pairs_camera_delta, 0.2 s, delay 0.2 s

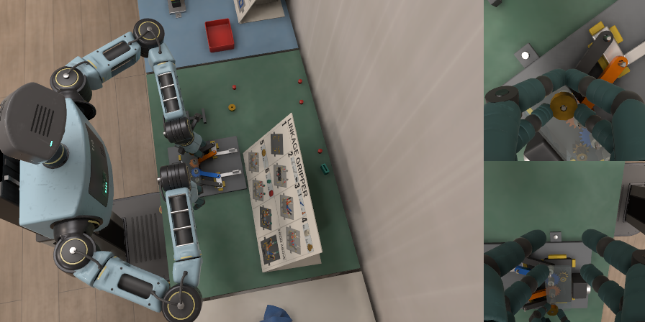R -164 125 1249, 2 39 92, -99 16 -5, 30, tips 18 -23 131, 19 23 131, -19 23 131, -19 -23 131. L -165 -46 1427, 9 20 98, 90 39 -17, 0, tips 19 6 130, 19 -5 130, -19 -17 130, -19 16 130. Base. Camera 1371, -2 -37 -93

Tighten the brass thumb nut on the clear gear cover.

R: position x=+0 y=-1 z=+1 rotation rx=-0.1 ry=+0.0 rz=+0.0 grip=-1 thumb thumb_x=+0 thumb_y=+0 thumb_z=+0 index index_x=+0 index_y=+0 index_z=+1 middle middle_x=+0 middle_y=+0 middle_z=+0 ring ring_x=+0 ring_y=+0 ring_z=+0 | L: position x=+2 y=-3 z=+1 rotation rx=+0.0 ry=+0.0 rz=-0.2 grip=+35 thumb thumb_x=+0 thumb_y=+19 thumb_z=+2 index index_x=+0 index_y=-21 index_z=+1 middle middle_x=+0 middle_y=-10 middle_z=+1 ring ring_x=+0 ring_y=+12 ring_z=+1 | base forward=+0 left=+0 turn_left=+0.0
